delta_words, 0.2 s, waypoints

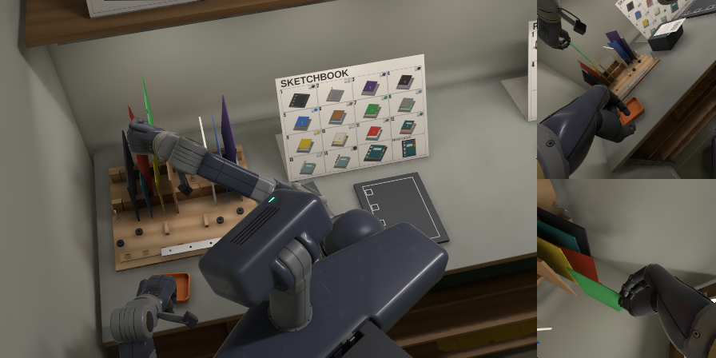R -336 1114 1079, -5 37 93, -99 8 -8, 0, tips 17 40 124, 23 51 122, 3 51 123, -10 40 66, -21 39 59. L -270 1283 690, 3 99 14, -10 14 -99, 8, tips 15 -31 124, 15 -62 125, 6 -44 74, -10 -40 66, -22 -39 60. Base. Camera 1422, -3 77 63, 100 4 0

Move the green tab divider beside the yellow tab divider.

R down 50t501514495i498490495m501494497r500500500l500500499 L right 0 tipaway 0 open 1t500500500i500499500m500500500r500500500l500500500 B500500500
